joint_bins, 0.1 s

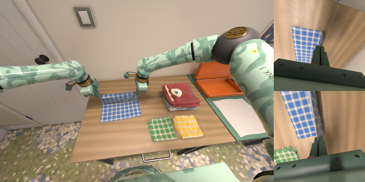R joints 111 17 -126 85 125 -59 -18, 538 -70 896, 6 16 -99, 100 3 7, 2. L joints 103 38 -110 92 116 -72 -19, 540 176 908, 8 -17 -98, 100 -1 8, 2. Torso joints 311. Base. Head -8 48. Camera 155 -11 1345, 66 -9 -74, -14 -99 0

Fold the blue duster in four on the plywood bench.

129 129 127 131 124 131 130 0 128 129 127 130 125 129 130 0 128 128 128 128 128 128
